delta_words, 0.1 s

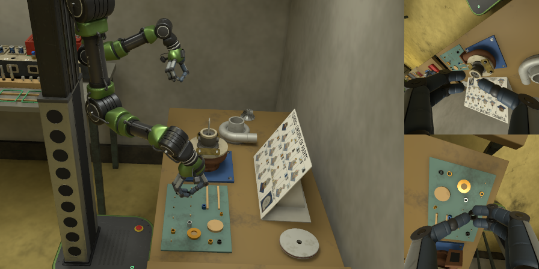R -4 1007 1216, -6 100 -3, -95 -7 -32, 3, tips 0 -11 129, 12 10 131, -12 9 131. L -66 861 1802, 12 81 -58, 61 40 69, 21, tips 0 19 129, 12 -18 131, -12 -19 130. Base. Camera 1184, 2 53 85, 100 -4 0

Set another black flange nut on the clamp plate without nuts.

R right 5 up 16 away 4 cw 5 close 3t500502499i500498499m500499499 L right 0 open 1t500500500i500499500m500500500 B500500500
